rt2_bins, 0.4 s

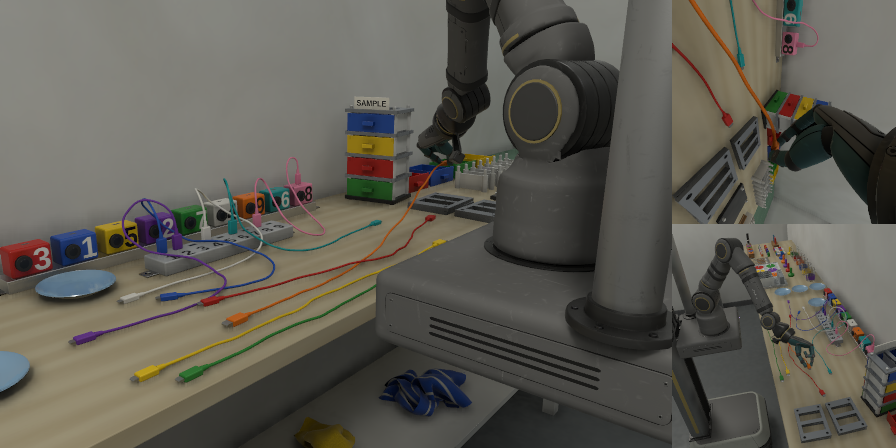R 421 -379 138, 2 -76 -65, 100 3 0, 2, tips 13 28 104, 13 50 106, 5 37 56. Base. Camera -169 653 326, 62 -74 -26, -76 -65 0

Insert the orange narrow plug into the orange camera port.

0 152 157 142 181 115 103 255 128 128 128 128 128 128 128 128 128 128 128 128
